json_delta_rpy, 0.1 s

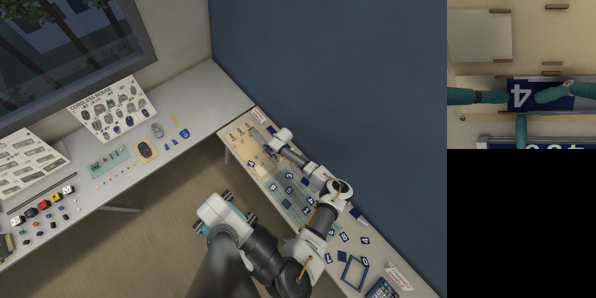R 558 85 -15, 9 -1 -100, 65 76 5, 34, tips 0 -24 167, 21 14 167, -18 10 166. Base. Camera 20 35 1144, 26 25 -93, 69 -72 0

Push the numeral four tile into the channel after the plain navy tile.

{"arm": {"position": {"x": 0.3, "y": -0.1, "z": 1.5}, "grip": 0.10, "thumb": {"thumb_x": 0.0, "thumb_y": 1.4, "thumb_z": -0.6}, "index": {"index_x": -0.5, "index_y": -1.3, "index_z": -0.5}}}
